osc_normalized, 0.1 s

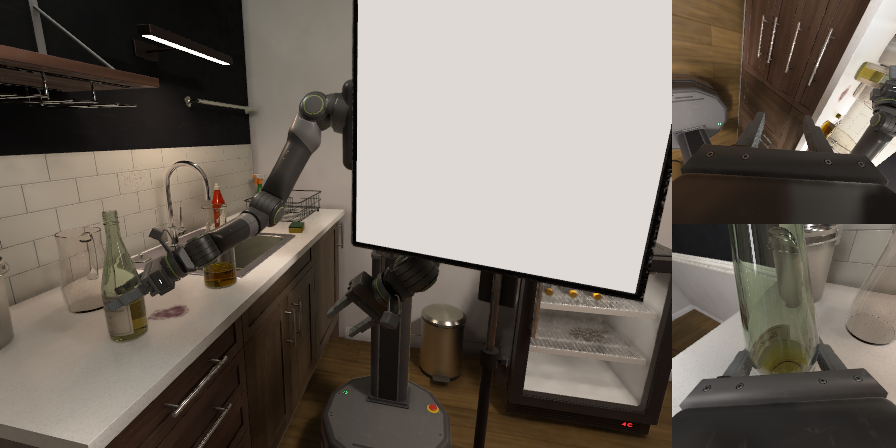R 634 -547 1008, 55 -72 -41, -79 -61 0, 77. L 548 -38 971, -14 -71 -69, 20 -70 68, 55. Camera 1213 131 1359, -94 -26 -24, -26 96 -1

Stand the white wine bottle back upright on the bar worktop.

[0.000, 0.000, 0.000, 0.000, 0.000, 0.000, -1.00, 0.000, 0.000, 0.000, 0.000, 0.000, 0.000, 0.00]
